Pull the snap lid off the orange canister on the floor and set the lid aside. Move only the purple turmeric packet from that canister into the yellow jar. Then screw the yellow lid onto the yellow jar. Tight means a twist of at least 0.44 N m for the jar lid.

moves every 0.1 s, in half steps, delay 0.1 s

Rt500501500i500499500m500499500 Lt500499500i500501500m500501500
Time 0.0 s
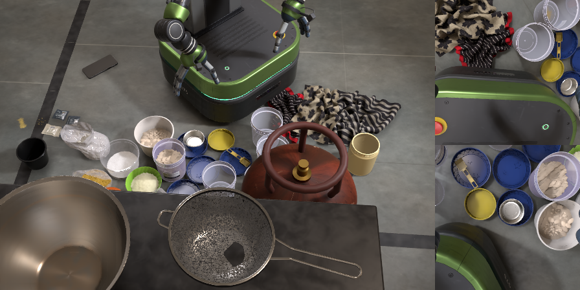C555 R472841552502596473407492464126t500425646i512574647m488574647e485737625 L554822586499598480427486433126t500575645i512426647m488426647e549741688

R486488485496506500500t500502501i500498501m500498501 L503480486504500502500t500497501i500502501m500502501
R464468464491518501500t500509503i500493502m500493502 L510450463508498505500t500491503i500507502m500507502
R443450441484528500500t500503501i500498501m500498501 L519418439511498507500t500497501i500503501m500503501
R428436427480536503500t500508503i500494502m500494502 L523398423515496510500t500492503i500507502m500507502
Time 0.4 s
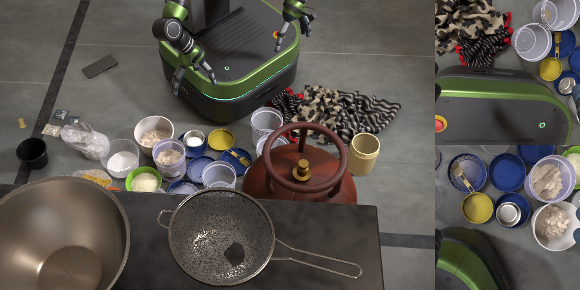C555 R468837548500595470405491471121t500431648i512569648m488569648e487737624 L555816582498598483427486433122t500569647i512431648m488431648e549742684

R420430418478540502500t500497498i500503499m500503499 L525388414516496511500t500503498i500497499m500497499
R415426414476542503500t500502500i500498500m500498500 L526382412517496513500t500499500i500501500m500501500
R414424412476542503500t500507501i500495501m500495501 L528380411517496513500t500494501i500505501m500505501
R414424412476542503500t500512503i500491502m500491502 L528378411519496512500t500490503i500508502m500508502
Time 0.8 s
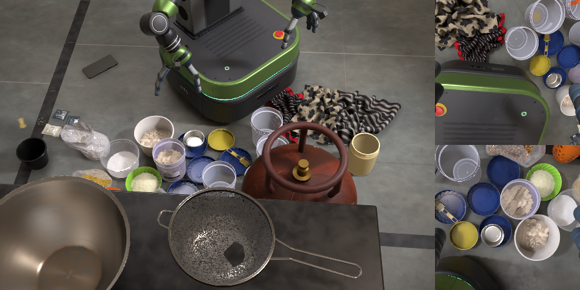C555 R457827537492592460401488490120t500432647i512569648m488569648e489738621 L558801570492599490429488430121t500569647i512431648m488431648e552744673

R414424412474542504500t500497499i500502499m500502499 L528378411519496512500t500502499i500498499m500498499
R414424412474542504500t500490497i500506498m500506498 L528378411519496512500t500509497i500494498m500494498
R414422412474542504500 L528378411519496512500
R413422410475542501500i500504498m500504498 L528378411517496513500
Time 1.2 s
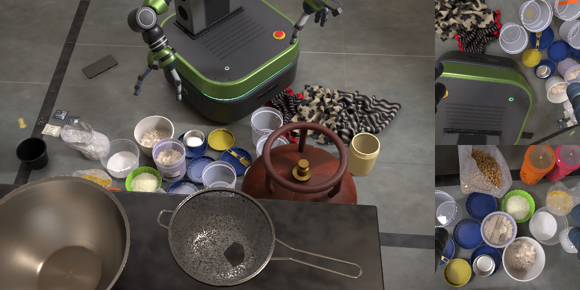C555 R441814521479585451403486518122t500430647i512569648m488569648e488740615 L563780554485599501432491427123t500570646i512431647m488431647e559742647

R414422412475542501500t500498499 L525382414516496511500
R414424412475542501500 L525390422516496511500
R415424411474542504500 L519408435512496509500
R415422411474544504500 L515430451509498506500
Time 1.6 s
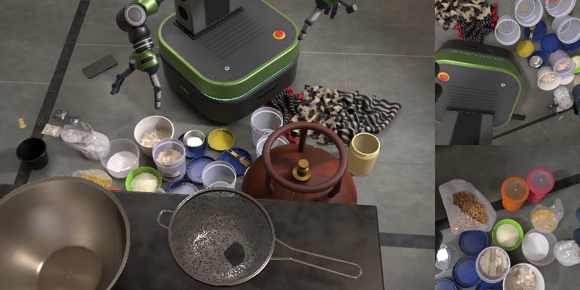C555 R427802507466578447410489541126t500428646i512571647m488571647e483742609 L566763541479597510434493425126t500572646i512430647m488430647e566736628

R414422409474544504500 L509454469505498504500
R415422411473542502500
R420426415476540503500
R426432421478536502500
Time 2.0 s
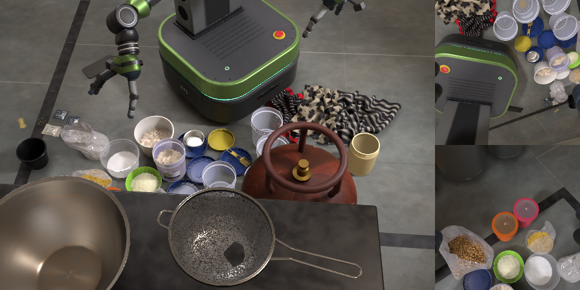C555 R413790492453570447422495562126t500428646i512571646m488571646e477744602 L567757537477597512435494424126t500572646i512430647m488430647e567733622

R439442434480530503500
R454454451485524502500
R471470468489516502500
hold
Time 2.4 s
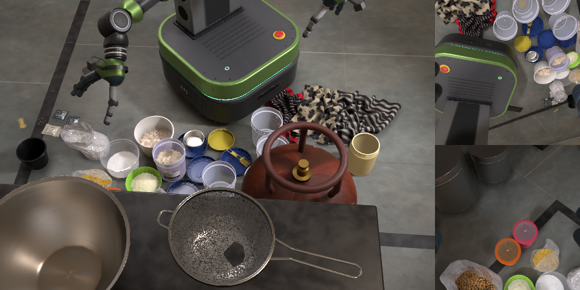C555 R404782483444565448432500573126t500428646i512571646m488571646e472744596 L567757537477597512435494424126t500572646i512430647m488430647e567733622

R492490495
hold
hold
hold
hold
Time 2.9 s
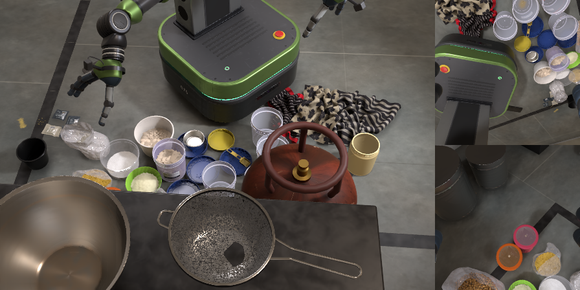C555 R403781483443564448433500574126t500428646i512571646m488571646e472744596 L567757537477597512435494424126t500572646i512430647m488430647e567733622

hold
hold
L499496503
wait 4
L501502502
R499504503e500508500 L501506502e502506499
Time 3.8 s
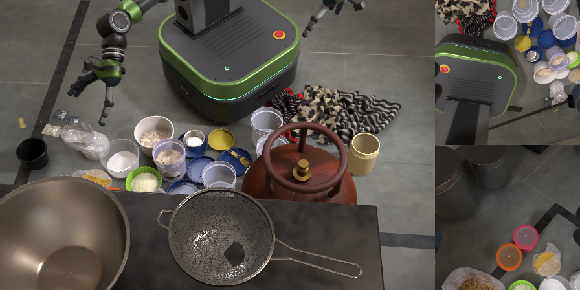C555 R403781483443564448433500574126t500428646i512571646m488571646e472744596 L567757537477597512435494424126t500572646i512430647m488430647e567733622

R499512503e500516500 L502514503e501514497
R499524503e500526500 L499524503e501526497
R501532502e500536500 L499534503e501534497
R501542502e500546500 L499542503e501544497
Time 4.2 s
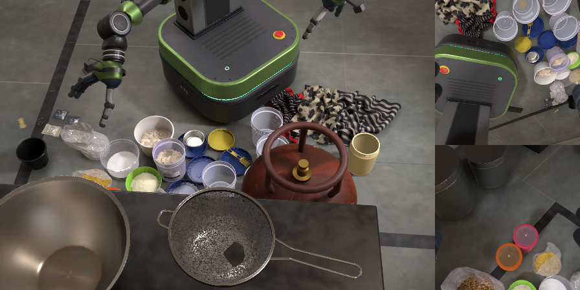C555 R403784483443564448433500574126t500428646i512571646m488571646e472746596 L567760537477597512435494424126t500572646i512430647m488430647e567735622

R501550502e500552500 L499552503e501552497
R501560502e500556500 L501560502e500556500
R501568502e500556500 L501568502e500558500
R501564502e500556500 L501564502e500556500
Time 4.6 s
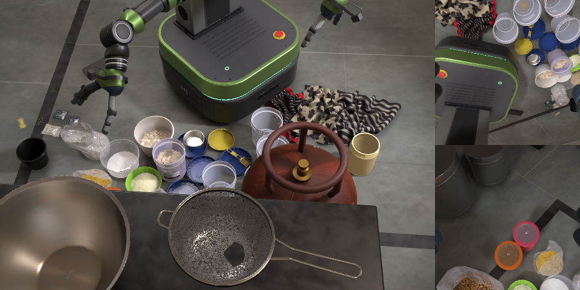C555 R403794483443564449433500574126t500428646i512571646m488571646e472756596 L567769537477597512435494424126t500572646i512430647m488430647e567744622

R499558503e499556498 L499560503e500556500
R499554503e499556498 L499554503500500500500e501556497
R499554503e499558498 L499554503e501556497
R500554500e499558498 L501556502e501556497
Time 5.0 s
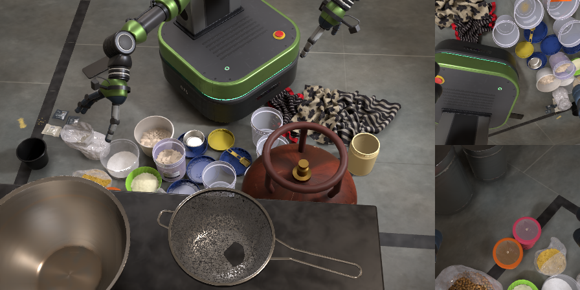C555 R403803483443564448433500574126t500428646i512571646m488571646e472765596 L567779537477597512435494424126t500572646i512430647m488430647e567753622

R500556500e499558498 L501556502e501556497
R500554500e499558498 L501556502e501556497
R499556503e500558500 L501556502e502556499
R499554503e500558500 L499554503e501556497
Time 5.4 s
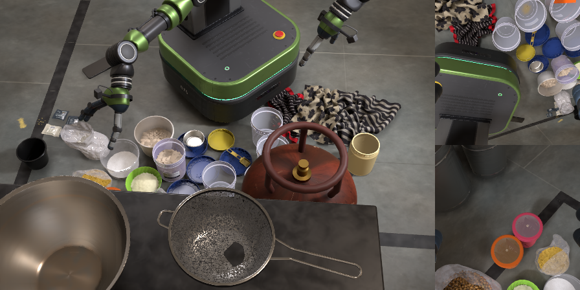C555 R403812483443564448433500574126t500428646i512571646m488571646e472774596 L567788537477597512435494424126t500572646i512430647m488430647e567762622

R499556503e500558500 L498558501e500556500
R501556502e499558498 L498556501e500556500
R500554500e499558498 L500556500e501556497
R500556500e499558498 L501556502e502558499
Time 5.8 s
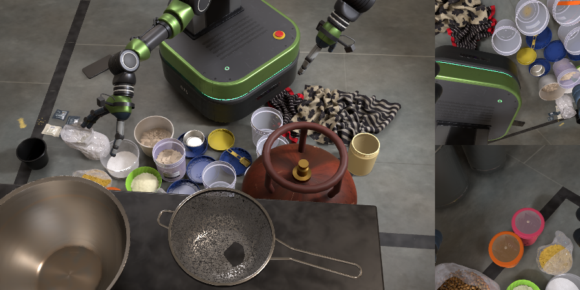C555 R403820483443564448433500574126t500428646i512571646m488571646e472780596 L567796537477597512435494424126t500572646i512430647m488430647e567769622

R500556500e499558498 L501556502e502558499
R501556502e500558500 L499556503e502558499
R501556502e500558500 L499558503e500558500
R501556502e500558500 L499556503e500558500
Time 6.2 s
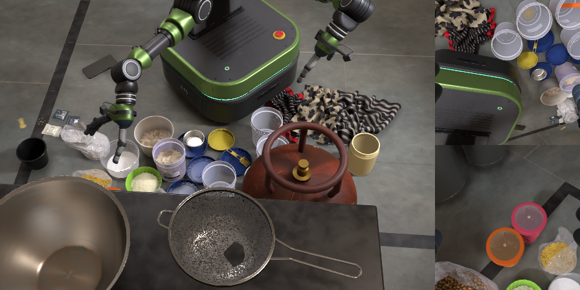C555 R403831483443564448433500574126t500428646i512571646m488571646e472792596 L567806537477597512435494424126t500572646i512430647m488430647e567781622

R499554503e500558500 L501554502e501556497
R498554501e499558498 L500554500e501556497
R498556501e499558498 L500556500e501556497
R500554500e499558498 L500556500e501556497
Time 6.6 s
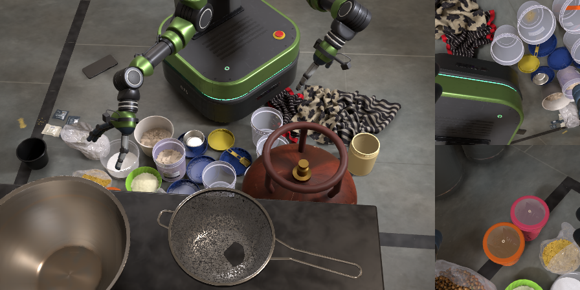C555 R403838483443564448433500574126t500428646i512571646m488571646e472798596 L567814537477597512435494424126t500572646i512430647m488430647e567787622

R501554502e500558500 L501556502e502556499
R501554502e500558500 L501554502e502556499
R501556502e500558500 L499556503e500558500
R500556500e499558498 L499556503e500558500
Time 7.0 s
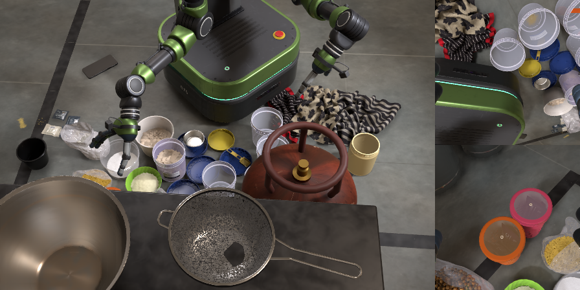C555 R403848483443564448433500574126t500428646i512571646m488571646e472810596 L567824537477597512435494424126t500572646i512430647m488430647e567798622

R500556500e499558498 L498556501e500558500
R500556500e499558498 L500556500e502556499
R500556500e500558500 L500556500e502556499
R501556502e500558500 L501556502e502556499
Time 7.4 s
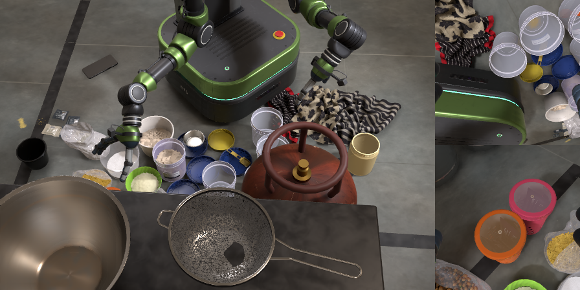C555 R403858483443564448433500574126t500428646i512571646m488571646e472819596 L567833537477597512435494424126t500572646i512430647m488430647e567808622

R501554502e500558500 L501556502e500556500
R499550503e500558500 L501552502e502556499
R498544501e500558500 L500546500e502556496
R498536501e499550498 L500536500e501548495
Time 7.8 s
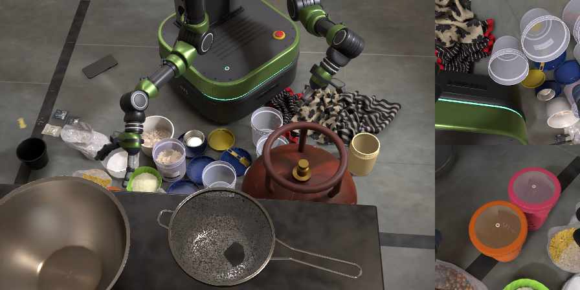C555 R403866483443564448433500574126t500428646i512571646m488571646e472828596 L567842537477597512435494424126t500572646i512430647m488430647e567816622

R500526500e499538498 L498526501e501534497
Re500522500 L498516501e501520497
hold
L501504502
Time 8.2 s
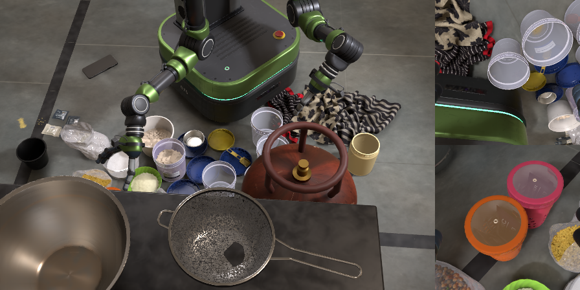C555 R403869483443564448433500574126t500428646i512571646m488571646e472833596 L567845537477597512435494424126t500572646i512430647m488430647e567821622

hold
hold
R502534492t500501500i500499500m500499500
R504568484t500507502i500494502m500494502
R506598475t500503500i500496500m500496500
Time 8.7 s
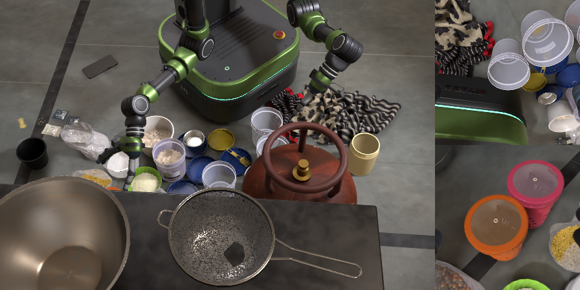C555 R403872482443564448433500574125t500428646i512570647m488570647e471833595 L567845537477597512435494424126t500572646i512430647m488430647e568821622

R504610472t500505501i500496501m500496501
R500608469t500512503i500490502m500490502
R493600469t500501500i500500499m500500499
R486584469t500507501i500494501m500494501
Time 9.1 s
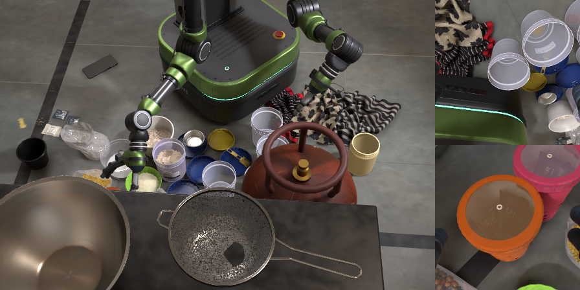C555 R404889478443564448433500574107t500438648i512562648m488562648e467833589 L567845537477597512435494424126t500572646i512430647m488430647e568821622

R479570469t500495497i500503498m500503498
R475552471t500502500i500497500m500497500
R474540473502500499500t500510501i500491501m500491501
R478526479t500498499i500503499m500503499
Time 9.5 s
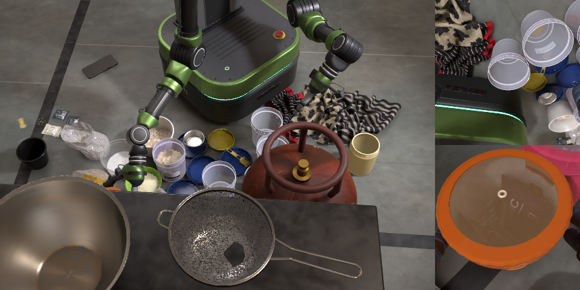C555 R401899473443564448433500574108t500437647i512562647m488562647e464832583 L567845537477597512435494424126t500572646i512430647m488430647e568821622

R483518484i500505499m500505499
R490510492500500500500t500491497i500507498
Rt500496498i500503499
Rt500499500
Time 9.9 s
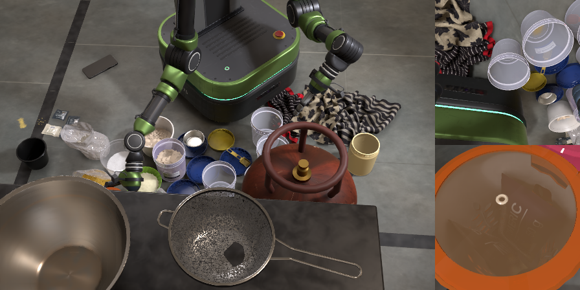C555 R398903470443565449433500574112t500435645i512564647m488564647e460831578 L567845537477597512435494424126t500572646i512430647m488430647e568821622

Rt500505500i500495500m500496500
Rt500506501
Rt500505500i500494500m500496500
Rt500505500i500494500m500496500
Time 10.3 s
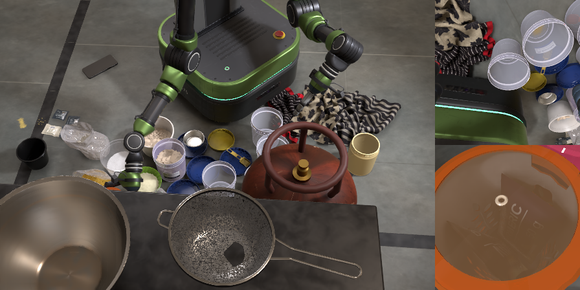C555 R398903470443564449433500574105t500439646i512560646m488561647e460831578 L567845537477597512435494424126t500572646i512430647m488430647e568821622

Rt500505500i500494500m500495500
Rt500505500i500494500
Rt500499500i500499500m500495500
Rt500499500m500495500
Rt500502500i500498501m500499500
Rt500513501i500490501m500494501
Rt500524500i500482501m500486501
Rt500530499i500476500m500479500
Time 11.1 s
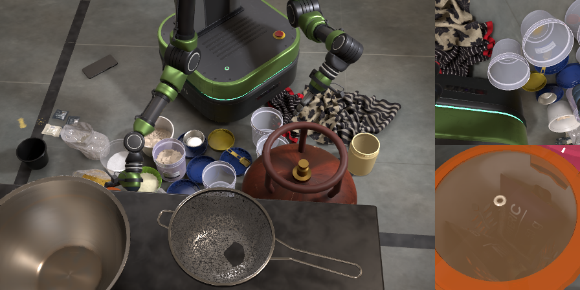C555 R398903470443565449433500574094t500444645i512556646m488555647e460831578 L567845537477597512435494424126t500572646i512430647m488430647e568821622

Rm500479500
Ri500475500m500478500
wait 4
R499496498
hold
hold
hold
R507468500 L498498501
R514436503500496500500 L498496501
R523404507498492501500
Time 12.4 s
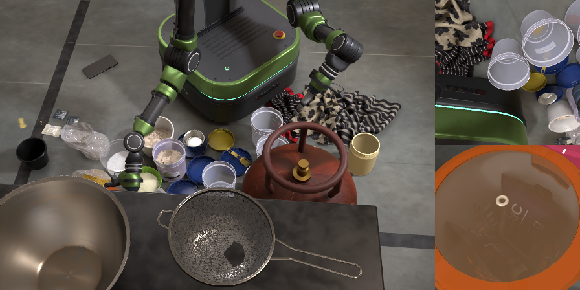C555 R398901470443565449433500574094t500445645i512556646m488555647e461831579 L567845537477597512435494424126t500572646i512430647m488430647e567821622

R526384512498488501500
R532372518498486501500 L500498500
R534364521498482501500
R538364524498480501500
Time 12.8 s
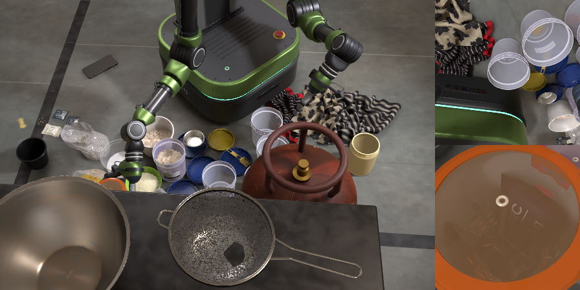C555 R402887471446564445429500570094t500445645i512556646m488555647e465832585 L567845537477597512435494424126t500572646i512430647m488430647e567821622

R542368523498476501500
R558386523497474502500
R577408519496470500500
R601438516496466500500
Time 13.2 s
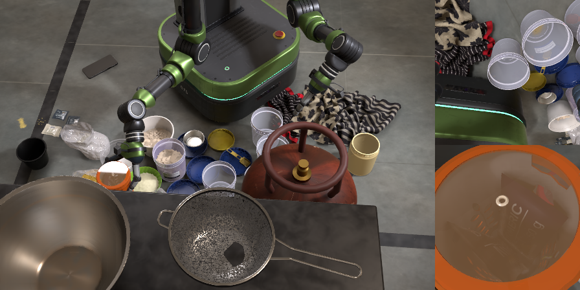C555 R410865475454563438420500560094t500445645i512556646m488555647e470833593 L567845537477597512435494424126t500572646i512430647m488430647e567821622

R619460512496462500500
R632476509497460502500
R639486509497458502500
R643490509496458500500
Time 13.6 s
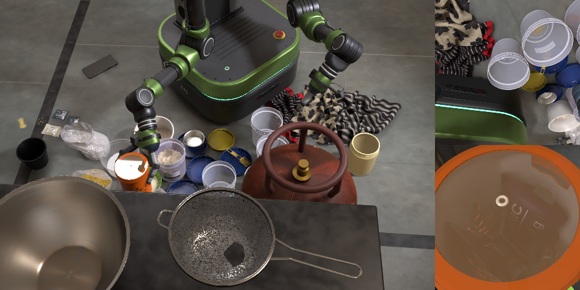C555 R426858476465562430411501545094t500445645i512556646m488555647e472833598 L567845537477597512435494424126t500572646i512430647m488430647e567821622

R643492509496456500500
R645494508496456500500
R645494508496456500500
R645494508496458500500
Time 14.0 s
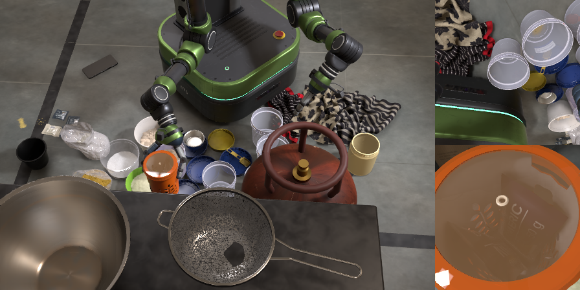C555 R449857477481560423403500524094t500445645i512556646m488555647e474832604 L567845537477597512435494424126t500572646i512430647m488430647e567821622

R643492509496458500500 L499494498
R642492514496458500500 L492472479
R640492523496458500500 L484444458
R636494535496458500500 L476420437
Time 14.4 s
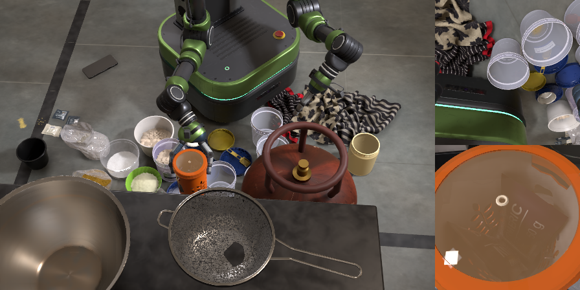C555 R475857478501559419400500499094t500445645i512556646m488555647e472832608 L567843536477597512435494424126t500572646i512430647m488430647e568820619

R632494548496458500500 L472406428
R628494560496458500500 L471406429
R624494570496460500500 L474414434
R623494575496460500500 L478432448
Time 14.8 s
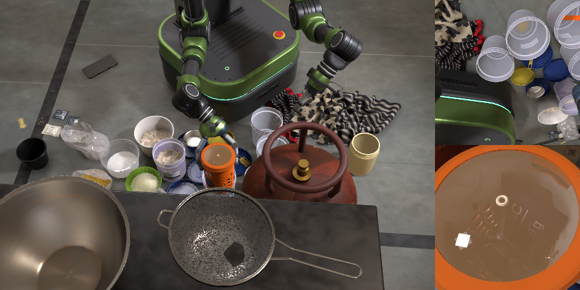C555 R496856485518557420403498477094t500445645i512556646m488555647e470831612 L562830525477597512435494424126t500572646i512430647m488430647e568811606

R621492576497460499500 L484450463
R622492578497460499500 L491468477
R622492578497460499500
R622494578497460502500
